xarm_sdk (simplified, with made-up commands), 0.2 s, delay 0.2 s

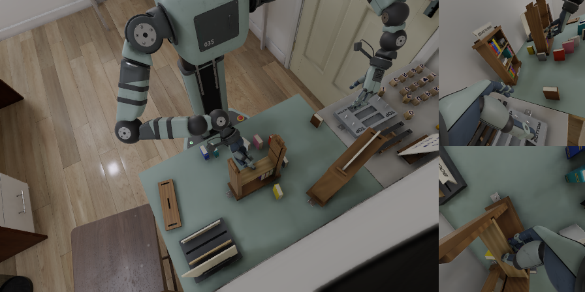R 481 -81 94, 96 25 -11, -12 3 -99, 3, tips 12 32 105, 20 47 106, 6 48 105, -9 32 49. L 440 365 140, -17 -25 -95, -82 58 -1, 75, tips 13 5 105, 20 -83 105, 5 -84 105, -8 -34 55. Base. Camera 744 -269 891, -44 14 -89, 47 88 -9
right.set_servo_cartesian([480.6, -80.8, 94.4, -96.2, 3.1, -75.8])
right.set_gripper_position(30)
right.move_thumb(12.0, 31.6, 104.8)
right.move_index(20.4, 46.6, 105.7)
right.move_middle(5.5, 47.5, 105.4)
right.move_ring(-8.8, 32.3, 48.9)
left.set_servo_cartesian([439.9, 364.7, 140.4, -179.7, -17.8, -125.5])
left.set_gripper_position(796)
left.move_thumb(12.9, 4.5, 104.7)
left.move_index(20.0, -83.3, 105.4)
left.move_middle(5.3, -83.7, 105.4)
left.move_ring(-8.1, -33.9, 55.2)
base.move(0.0, 0.0, 0.0)

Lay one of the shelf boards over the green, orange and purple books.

right.set_servo_cartesian([480.6, -80.7, 94.6, -96.2, 3.1, -75.8])
right.set_gripper_position(89)
right.move_thumb(12.1, 27.7, 104.8)
right.move_index(20.7, 50.5, 105.8)
right.move_middle(5.5, 51.4, 105.5)
right.move_ring(-8.8, 32.2, 48.9)
left.set_servo_cartesian([439.8, 364.6, 140.4, -179.7, -17.8, -125.5])
left.set_gripper_position(798)
left.move_thumb(12.8, 4.5, 104.8)
left.move_index(19.3, -82.9, 105.0)
left.move_middle(4.5, -84.1, 105.8)
left.move_ring(-8.1, -33.7, 54.9)
base.move(-0.1, 0.0, 0.0)
